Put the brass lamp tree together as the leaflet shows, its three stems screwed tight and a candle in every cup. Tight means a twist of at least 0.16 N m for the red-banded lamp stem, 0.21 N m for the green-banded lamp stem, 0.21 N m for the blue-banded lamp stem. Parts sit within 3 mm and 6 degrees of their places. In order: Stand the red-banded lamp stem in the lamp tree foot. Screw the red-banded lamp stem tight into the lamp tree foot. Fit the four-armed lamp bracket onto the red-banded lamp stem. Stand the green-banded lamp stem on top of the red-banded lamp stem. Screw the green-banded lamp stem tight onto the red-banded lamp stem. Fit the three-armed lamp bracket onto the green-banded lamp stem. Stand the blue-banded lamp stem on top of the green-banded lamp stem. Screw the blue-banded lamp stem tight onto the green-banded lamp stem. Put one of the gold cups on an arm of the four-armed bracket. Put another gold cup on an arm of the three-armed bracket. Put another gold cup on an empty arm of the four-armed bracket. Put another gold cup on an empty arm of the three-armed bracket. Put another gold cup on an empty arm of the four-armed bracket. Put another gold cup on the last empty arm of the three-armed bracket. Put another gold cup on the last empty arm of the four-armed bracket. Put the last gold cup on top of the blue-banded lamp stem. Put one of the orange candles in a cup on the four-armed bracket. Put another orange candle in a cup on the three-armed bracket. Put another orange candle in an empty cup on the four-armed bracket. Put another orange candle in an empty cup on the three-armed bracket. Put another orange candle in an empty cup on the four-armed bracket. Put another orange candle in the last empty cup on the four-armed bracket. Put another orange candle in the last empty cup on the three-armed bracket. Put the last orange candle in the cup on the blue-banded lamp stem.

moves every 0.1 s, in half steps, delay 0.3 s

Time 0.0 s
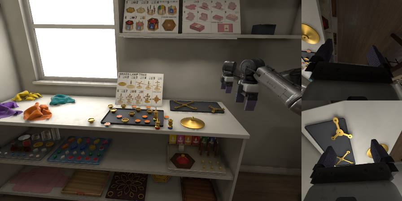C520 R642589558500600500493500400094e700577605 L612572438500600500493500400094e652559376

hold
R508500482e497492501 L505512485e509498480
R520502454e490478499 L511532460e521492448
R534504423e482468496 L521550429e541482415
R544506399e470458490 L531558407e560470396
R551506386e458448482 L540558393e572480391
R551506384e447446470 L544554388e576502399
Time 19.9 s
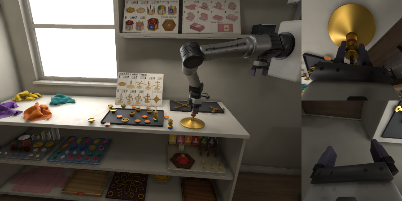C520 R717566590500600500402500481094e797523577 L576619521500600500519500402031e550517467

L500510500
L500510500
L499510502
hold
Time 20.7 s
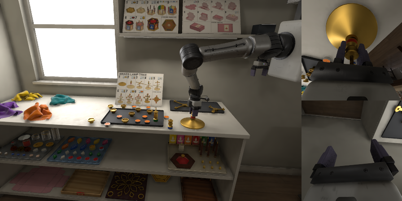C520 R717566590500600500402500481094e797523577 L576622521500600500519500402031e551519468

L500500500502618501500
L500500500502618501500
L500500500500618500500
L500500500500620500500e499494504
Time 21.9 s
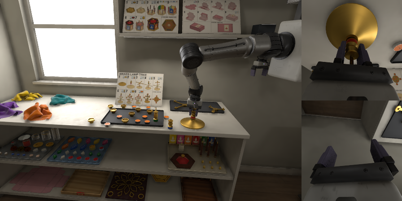C520 R717566591500600500402500481094e797523577 L576622521500600500415500553031e551517470

L500500500500620500500
L499500502500620500500
L499500502500618500500
L499500502500620500500e499494508
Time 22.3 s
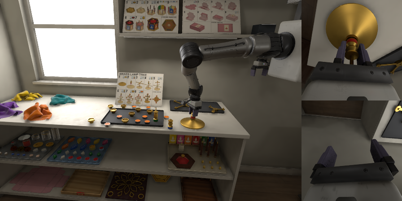C520 R717566591500600500402500481094e797523577 L576623521500600500498500600031e550517470

R499500502 L500500500502620501500
L500500500502620501500
R500500500 L502500501500620500500
L502500501500610500500
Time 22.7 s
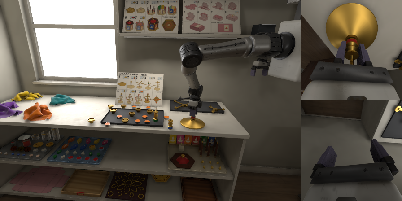C520 R717566591500600500402500481094e797523577 L576623521500600500568500573031e550516471

L500500500500570500500
L500500500500526500500
hold
hold
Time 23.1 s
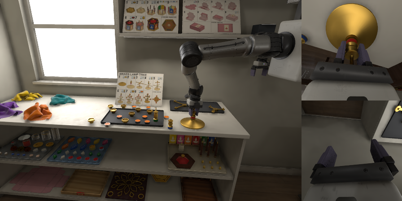C520 R717566591500600500402500481094e797523577 L576623521500600500600500509031e550516472

L500500500500500500514
L500500500500500500510
hold
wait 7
L500500500500492500500
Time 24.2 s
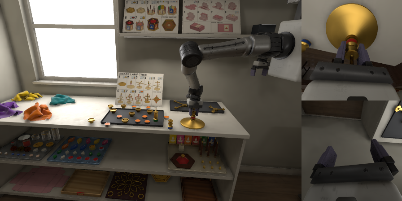C520 R717566591500600500402500481094e797523577 L576623521500600500600500507041e550516472

L500500500500452500500
L500500500500408500500e499498502
L498500499501384498500
L499500502501380498500
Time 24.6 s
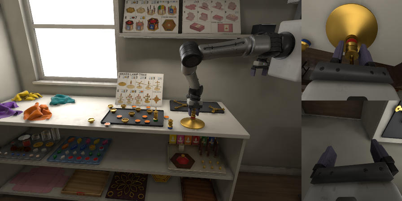C520 R717566591500600500402500481094e797523577 L576623521500600500598500521041e550516471

L499502497498380499500
L501500498498382499500
L500500500500382500500
L500500500500382500500
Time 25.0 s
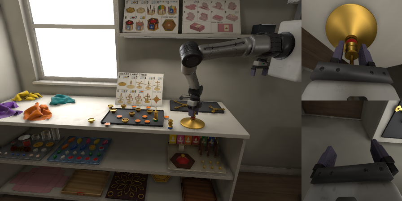C520 R717566591500600500402500481094e797523577 L576623521500600500557500582041e550517471

L501500498500380500500e500500500
L501500498498380499500
L502500501500380500500
L502500501500380500500
